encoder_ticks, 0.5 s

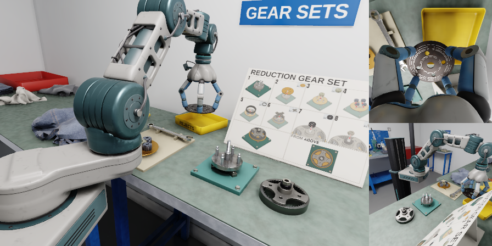R joints 49 -33 38 66 -1 76 69, 628 -249 118, 0 0 -100, 11 -99 0, 97, tips 0 -58 157, 58 0 158, 0 58 158, -58 0 157. Torso joints 578. Base. Camera -241 -349 371, 92 17 -36, 20 -98 4
2601,1670,2478,2804,2041,2913,2835,97,0,-58,157,58,0,158,0,58,158,-58,0,157,578,0,0,2048

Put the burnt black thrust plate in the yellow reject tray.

2453,1834,2696,2528,2040,2965,2819,82,0,-40,154,31,0,153,0,31,153,-33,0,153,578,0,0,2048
